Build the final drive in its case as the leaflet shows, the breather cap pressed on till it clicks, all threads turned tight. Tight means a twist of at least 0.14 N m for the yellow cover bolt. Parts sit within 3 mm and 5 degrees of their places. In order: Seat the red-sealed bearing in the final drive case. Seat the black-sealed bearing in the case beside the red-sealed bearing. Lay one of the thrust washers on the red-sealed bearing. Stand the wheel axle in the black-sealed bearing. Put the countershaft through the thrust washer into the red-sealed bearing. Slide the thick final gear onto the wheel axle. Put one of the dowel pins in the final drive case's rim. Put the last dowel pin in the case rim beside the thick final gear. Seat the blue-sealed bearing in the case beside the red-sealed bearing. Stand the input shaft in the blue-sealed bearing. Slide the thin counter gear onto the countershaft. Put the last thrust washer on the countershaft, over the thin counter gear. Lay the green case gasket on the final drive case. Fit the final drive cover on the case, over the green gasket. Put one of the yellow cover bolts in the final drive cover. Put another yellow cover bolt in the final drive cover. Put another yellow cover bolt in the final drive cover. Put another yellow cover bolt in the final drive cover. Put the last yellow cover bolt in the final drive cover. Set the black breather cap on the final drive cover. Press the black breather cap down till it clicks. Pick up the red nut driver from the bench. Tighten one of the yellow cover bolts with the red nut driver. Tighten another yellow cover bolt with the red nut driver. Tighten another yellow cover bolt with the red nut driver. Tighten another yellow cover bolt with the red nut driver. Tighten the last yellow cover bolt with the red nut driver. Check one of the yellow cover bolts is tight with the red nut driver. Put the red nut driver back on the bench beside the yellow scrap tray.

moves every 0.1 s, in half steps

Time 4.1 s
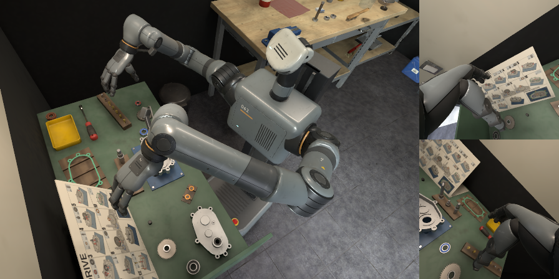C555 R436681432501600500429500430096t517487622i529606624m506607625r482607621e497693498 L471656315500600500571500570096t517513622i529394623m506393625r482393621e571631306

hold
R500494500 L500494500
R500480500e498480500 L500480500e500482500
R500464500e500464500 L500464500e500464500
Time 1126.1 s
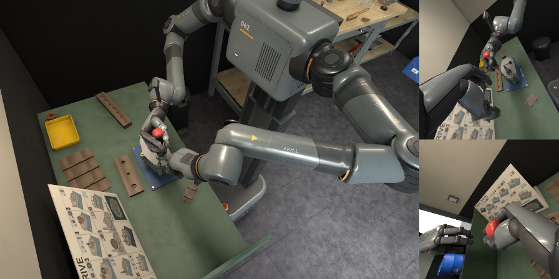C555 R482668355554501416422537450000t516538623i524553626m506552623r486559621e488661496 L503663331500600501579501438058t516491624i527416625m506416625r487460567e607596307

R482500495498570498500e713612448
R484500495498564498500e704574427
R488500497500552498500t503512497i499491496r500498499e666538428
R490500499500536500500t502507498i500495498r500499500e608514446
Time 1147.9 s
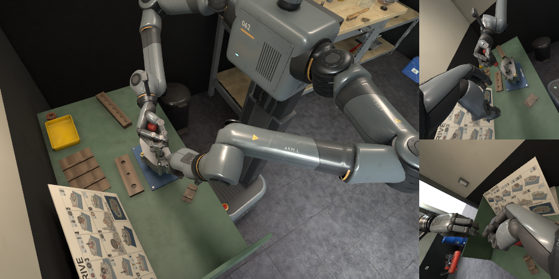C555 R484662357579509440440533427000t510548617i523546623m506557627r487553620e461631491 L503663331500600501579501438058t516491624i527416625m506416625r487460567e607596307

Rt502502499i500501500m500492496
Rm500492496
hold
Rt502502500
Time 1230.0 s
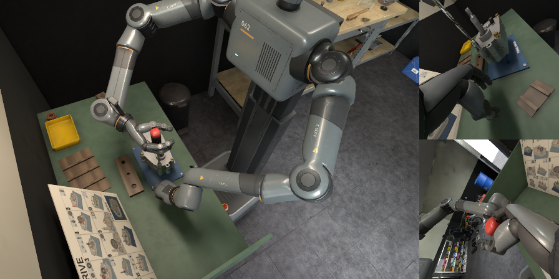C555 R486668365598500518517534408024t517527624i525567624m506567624r486567621e456629459 L488734341500600500579500438058t516491624i527416625m506416625r487460567e578636314

R502500500502502500500t500506500i500496500m500496500r500495500
Rt500505500i500496500m500496500r500495500
R500500500504498500500t500505500i500496500m500496500r500495500
R500500500506498500500t500505500i500496500m500496500r500495500
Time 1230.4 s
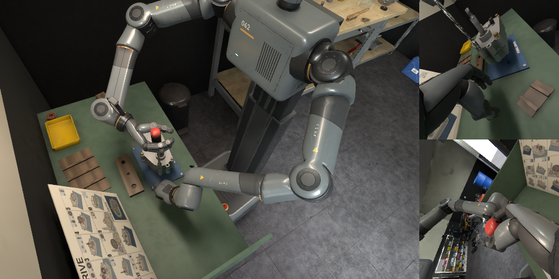C555 R486668365598500518517537409013t517533624i525562624m506562624r486561621e456629459 L488734341500600500579500438058t516491624i527416625m506416625r487460567e578636314

R500500500t500505500i500496500m500496500r500494500
Rt500506499i500496500m500496500
R500502504502498500500t501507499i500496500m500496500r501494499
R500502504t502507499i500495500m500496500r501493499
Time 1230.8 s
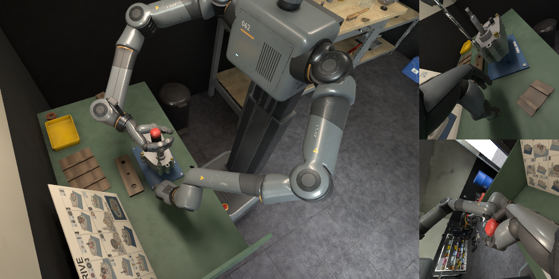C555 R486668365598500519518536409007t515534624i524558625m506558624r486559622e456629458 L488734341500600500579500438058t516491624i527416625m506416625r487460567e578636314

Ri500495500m500496500
Rt502508499i500495500m500495500r501493499
Ri500496500m500495500
Rt503508498i500498499m500500499
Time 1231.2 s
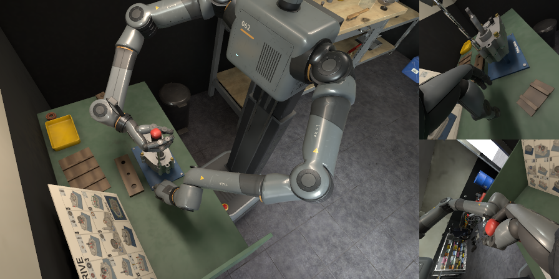C555 R486668365598501520518535408003t515533625i524553625m506552624r487557622e456629458 L488734340500600500579500438058t516491624i527416625m506416625r487460567e578636314

Rt503515496i500495498m500499499
Rt503520494i499493497m500498499
hold
Rr501490499
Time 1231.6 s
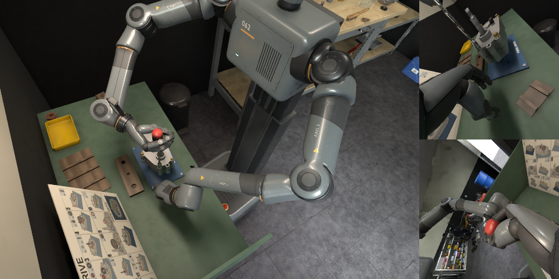C555 R487668365598501520518535408000t516543622i524552624m506553625r486558622e456629458 L488734341500600500579500438058t516491624i527416625m506416625r487460567e578636314

Rt502512496
R498502506508502501500m500497498
Rr501492496
Rt500504499r501491496
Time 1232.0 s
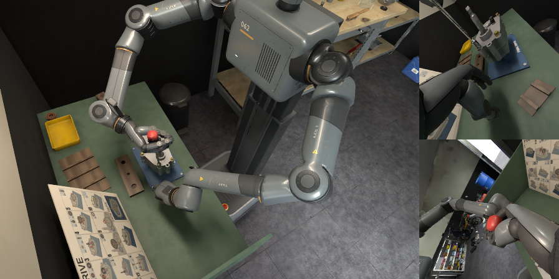C555 R486669364598502520518533407000t519549620i524557626m506546622r487557623e456630457 L488734340500600501579500438058t516491624i527416625m506416625r487460567e578636314

R505498510512504499500r501492497
R505498508514514499500r500495498
R504500504514522497500t499504499
R502500504512524497500
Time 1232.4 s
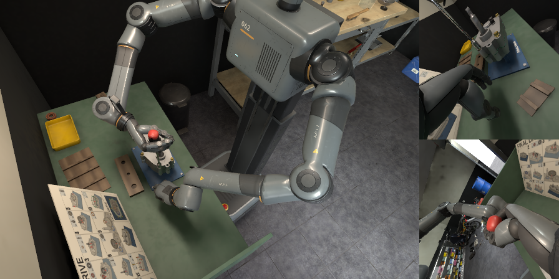C555 R486669363599502510509534406000t519548620i524557626m506547622r487558622e456629461 L488734340500600501579500438058t516491624i527416625m506416625r487460567e578636314

R502500504510524497500r500496498
R504500504
Rr500496498
Rr500497499
